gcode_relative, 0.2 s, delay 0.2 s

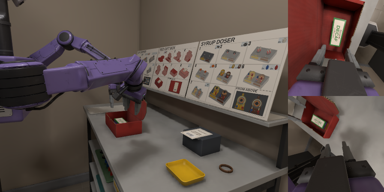R 540 -233 1035, 13 52 -85, 68 -67 -30, 40. L 547 41 991, 1 -10 -100, -100 -7 -1, 64. Base. Camera 313 -921 1225, 37 91 -18, 93 -38 2

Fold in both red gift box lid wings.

T1 G91 G1 X8.8 Y1.9 Z5.9 A-0.7 B-2.8 C8.0 S39.8
T2 G91 G1 X-1.5 Y39.4 Z21.9 A-5.8 B-0.2 C0.1 S64.4
